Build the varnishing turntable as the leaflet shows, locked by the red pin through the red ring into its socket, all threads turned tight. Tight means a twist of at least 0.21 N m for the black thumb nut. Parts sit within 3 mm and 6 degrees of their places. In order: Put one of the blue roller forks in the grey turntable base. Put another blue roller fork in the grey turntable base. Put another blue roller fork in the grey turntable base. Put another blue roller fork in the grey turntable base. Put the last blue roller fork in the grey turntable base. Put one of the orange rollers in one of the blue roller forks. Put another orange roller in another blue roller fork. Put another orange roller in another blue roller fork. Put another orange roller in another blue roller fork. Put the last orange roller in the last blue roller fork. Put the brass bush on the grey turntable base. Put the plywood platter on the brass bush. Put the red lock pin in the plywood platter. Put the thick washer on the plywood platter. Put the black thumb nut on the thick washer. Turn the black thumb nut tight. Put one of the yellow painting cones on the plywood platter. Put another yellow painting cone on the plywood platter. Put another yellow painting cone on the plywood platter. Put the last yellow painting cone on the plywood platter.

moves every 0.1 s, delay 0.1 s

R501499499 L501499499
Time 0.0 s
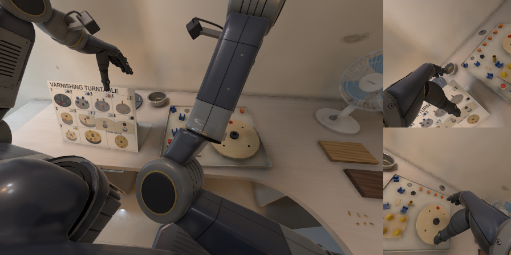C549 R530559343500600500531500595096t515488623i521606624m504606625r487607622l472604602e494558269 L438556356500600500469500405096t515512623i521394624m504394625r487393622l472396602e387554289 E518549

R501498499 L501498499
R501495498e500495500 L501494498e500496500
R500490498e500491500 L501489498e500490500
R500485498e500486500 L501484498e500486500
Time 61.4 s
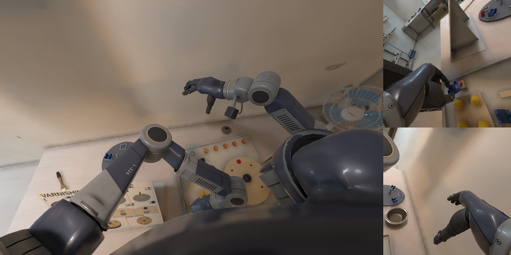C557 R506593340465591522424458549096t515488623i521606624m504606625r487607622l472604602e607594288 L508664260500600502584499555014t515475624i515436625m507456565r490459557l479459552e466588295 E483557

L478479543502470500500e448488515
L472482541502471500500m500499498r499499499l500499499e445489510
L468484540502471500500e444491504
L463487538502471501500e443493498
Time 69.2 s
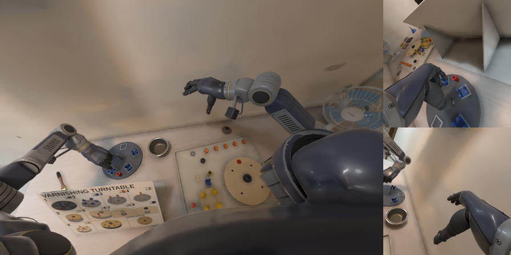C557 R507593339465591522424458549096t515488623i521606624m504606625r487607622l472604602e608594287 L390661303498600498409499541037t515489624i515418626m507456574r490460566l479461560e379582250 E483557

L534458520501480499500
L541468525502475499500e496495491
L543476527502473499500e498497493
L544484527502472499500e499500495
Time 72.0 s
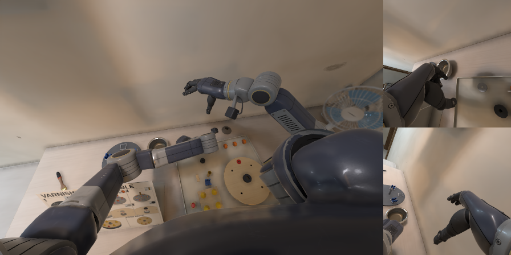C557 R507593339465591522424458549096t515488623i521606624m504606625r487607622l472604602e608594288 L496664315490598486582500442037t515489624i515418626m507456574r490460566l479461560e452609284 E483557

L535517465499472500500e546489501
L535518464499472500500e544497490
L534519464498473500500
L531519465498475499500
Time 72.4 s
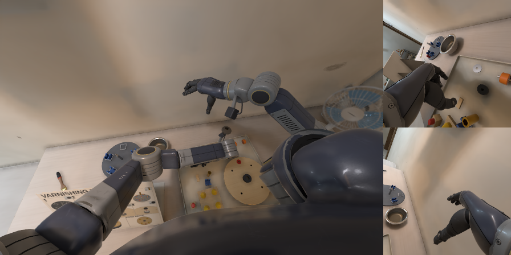C557 R506593339465591522424458549096t515488623i521606624m504606625r487607622l472604602e607594288 L513673298496598480599501486037t515489624i515418626m507456574r490460566l479461560e472607280 E483557

L526517470498479499500
L521516477499484499500
L513514486499490499500
L506512493500495499500
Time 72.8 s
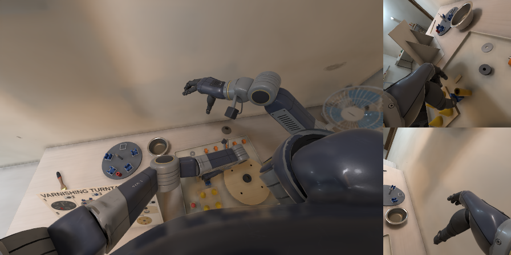C557 R506593339465591522424458549096t515488623i521606624m504606625r487607622l472604602e607594288 L523680288501598478600501509037t515489624i515418626m507456574r490460566l479461560e483606274 E483557

L502506497
L500501498
L499500499500500500500
hold
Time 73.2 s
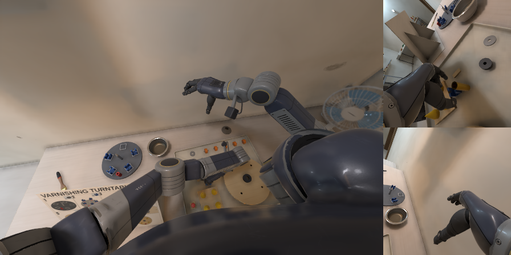C557 R506593340465591522424458549096t515488623i521606624m504606625r487607622l472604602e607594288 L524682287503598478599500512037t515489624i515418626m507456574r490460566l479461560e484606273 E483557

L499499499
hold
hold
hold
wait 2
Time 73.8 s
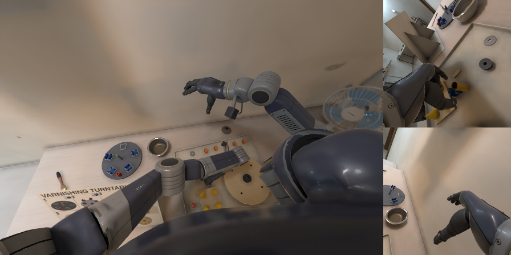C557 R506593339465591522424458549096t515488623i521606624m504606625r487607622l472604602e607594288 L524682287503597478599500512037t515489624i515418626m507456574r490460566l479461560e484606273 E483557

L498500498
hold
hold
L500500499
L500505499t500496500i500505500
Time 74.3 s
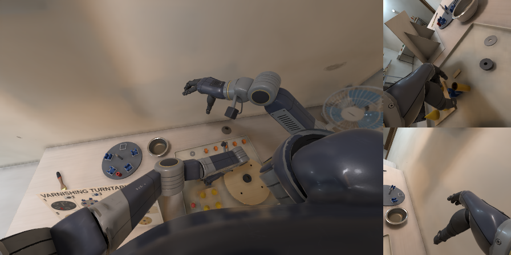C557 R506593339465591522424458549096t515488623i521606624m504606625r487607622l472604602e607594288 L523682287502597478599500512037t515489624i515418626m507456574r490460566l479461560e484607273 E483557

L500510499
L499513499t500496500i500505500
L499514499500501499500t500496500i500505500
L500511499t500496500i500505500
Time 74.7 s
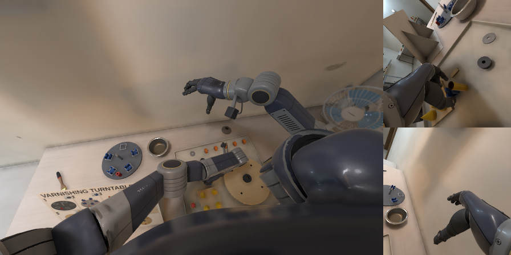C557 R506593339465591522424458549096t515488623i521606624m504606625r487607622l472604602e607594288 L523687287502597478599500512030t515485624i515423626m507456574r490460566l479461560e487606271 E483557

L500507499500500500500t500496500i500506500
L499503499t500496500i500506500
Lt500496500i500506500
L499500499t500496500i500506500
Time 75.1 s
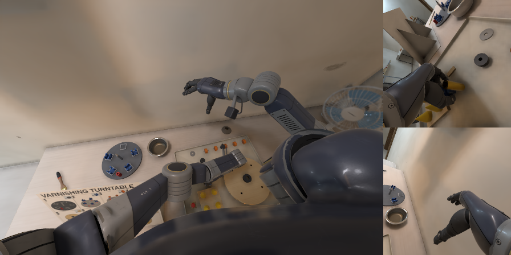C557 R506593340465591522424458549096t515488623i521606624m504606625r487607622l472604602e607594288 L523690287503597477599500512021t515480624i515430626m507456574r490460566l479461560e489605269 E483557

Lt500495500i500506500
Lt500495500i500506500
Lt500498499i500504499
Lt500493498i501509497m500500498r500500498l500499499
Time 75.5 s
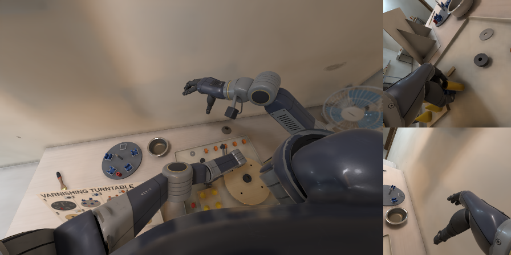C557 R506593340465591522424458549096t515488623i521606624m504606625r487607622l472604602e607594288 L524690287503597477599500512016t515477625i515435626m507456574r490460566l479461560e490605269 E483557

Lt501487497i502513496m500500497r500500497l501500497
L499497499t501484497i502514496m500500497r500500497l501500497
L499489499m500500497r500500497l501499497
L499480499500502500500m500500497r500500497l501500497
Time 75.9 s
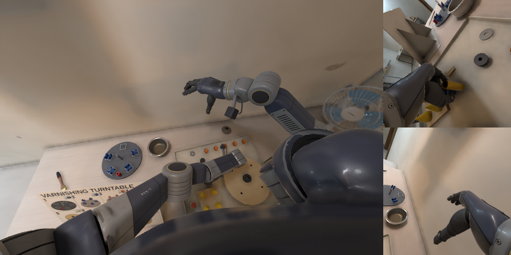C557 R506593340465591522424458549096t515488623i521606624m504606625r487607622l472604602e607594288 L524689287503597478599500512015t515476624i515436626m507456571r490460563l479461557e488606270 E483557

L498473501501510500500i503515495m500500497r500500497l500500498
L497472503501519499500m500500497r500500497l500500498e482501513
L496476505501528499500e484500513
L496481506500535499500t501485496m500500497r500499497l500499498e484500511
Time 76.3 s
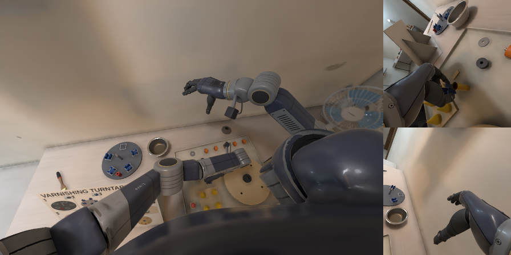C557 R506593339465591522424458549096t515488623i521606624m504606625r487607622l472604602e607594288 L523679288499598478600499491015t515476625i516436625m507456567r490460559l479460554e480607276 E483557

L496485508500538499500e482500511
L495486510501539499500m500500497l500499498e479499513
L493487511501539498500e475497515
L492488511500538498500i501514496m500499498r500499499l500499499e471495516
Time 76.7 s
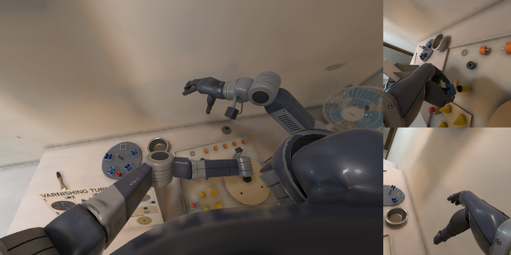C557 R506593340465591522424458549096t515488623i521606624m504606625r487607622l472604602e607594288 L521672293490598483579497438015t515476624i516436625m507456564r490459557l478459552e470606282 E483557

L491488513500538498500e468493518
L490487515500538499500e464490519
L488486517500538499500r499498499e460485519
L485486519499538499500e454481518
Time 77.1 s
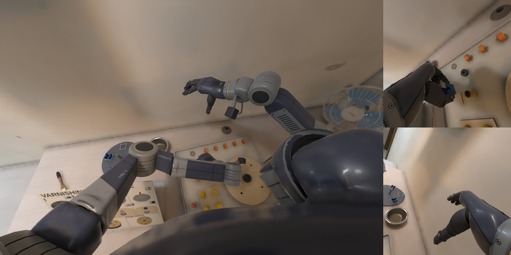C557 R506593340465591522424458549096t515488623i521606624m504606625r487607622l472604602e607594288 L517666300484598490532496405015t515476624i515436626m507455563r490459556l478458551e454602289 E483557

L482486522499538499500e448476516
L479486525498538498500e443472512
L473485529498538499500e437466507
L466484533499538499500e435460501
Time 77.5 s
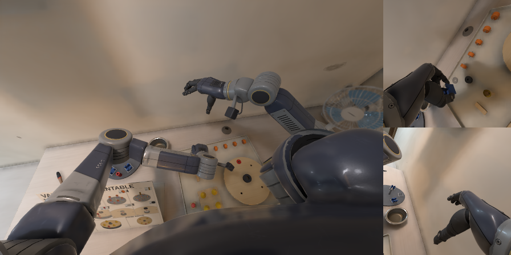C557 R507593339465591522424458549096t515488623i521606624m504606625r487607622l472604602e607594288 L509661311482598498475493403015t515476624i515436626m507455563r490457556l478458551e430590295 E483557

L458484536498537499500e435453494
L452485536498534499500e443448489
L453487531499527499500e456451487
L456490524499520499500
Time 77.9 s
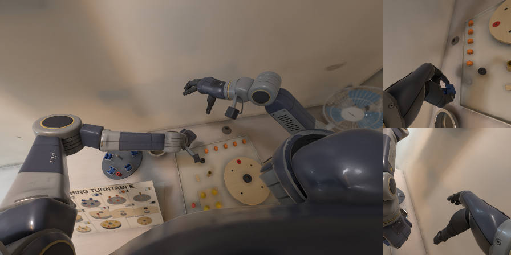C557 R507593339465591522424458549096t515488623i521606624m504606625r487607622l472604602e608594287 L490654326483598505429492430015t515476624i515436626m507455563r490457556l478458551e407569291 E483557

L458491520499517499500
L458493517499514500500
L457495514500511500500
L457496511500510500500e472513475
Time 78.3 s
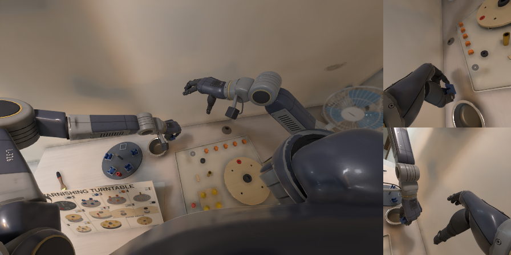C557 R507593339465591523424458549096t515488623i521606624m504606625r487607622l472604602e608594287 L472651334485599507415491448015t515475624i515436626m507455563r490457556l478458551e399555286 E483557

L452498509500511500500
L441501506499512500500
L430503503499513500500
L426506500500512500500e480527463
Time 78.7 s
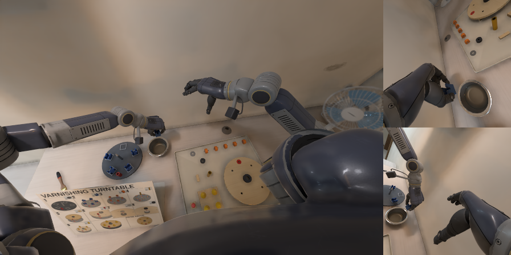C557 R507593339465591522424458549096t515488623i521606624m504606625r487607622l472604602e608594287 L448651339486599509408490462015t515475624i515436626m507455563r490457556l478458551e385569269 E483557

L425510497500510500500e487520471
L425514494500509501500e493519479
L427520493500508501500e498519485
L430528492500506501500e504522495
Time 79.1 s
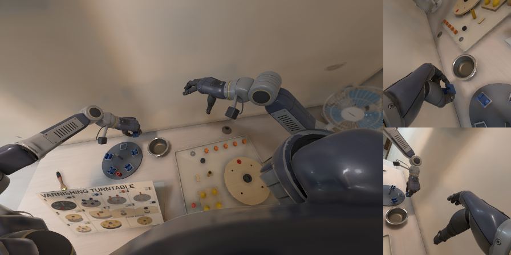C557 R507593339465591522424458549096t515488623i521606624m504606625r487607622l472604602e608594287 L416657338488599511403491476015t515475624i515436626m507455563r490457556l478458551e381577258 E483557

L438536492500505501500e510524505
L456544493500504501500e516526514
L474547496e521527520
L489539498
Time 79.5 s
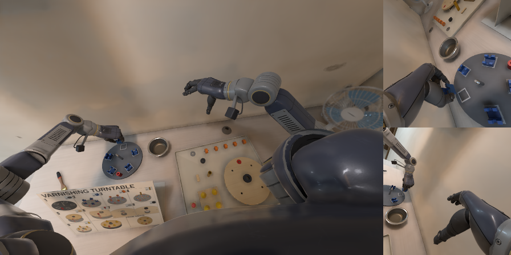C557 R507593339465591523424458549096t515488623i521606624m504606625r487607622l472604602e608594287 L392676335489599511402491482015t515475624i515436626m507455563r490457556l478458551e388588262 E483557

L498526499
L501512499
hold
hold
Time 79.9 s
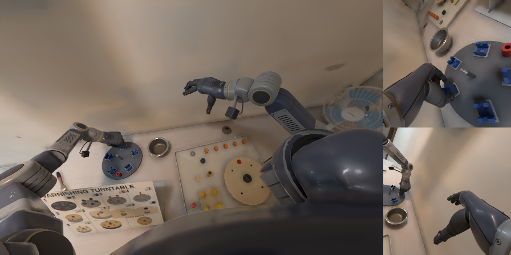C557 R507593339465591522424458549096t515488623i521606624m504606625r487607622l472604602e608594287 L391684334488599511402490482015t515475624i515436626m507455563r490457556l478458551e391593265 E483557

hold
hold
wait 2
L501499499
hold
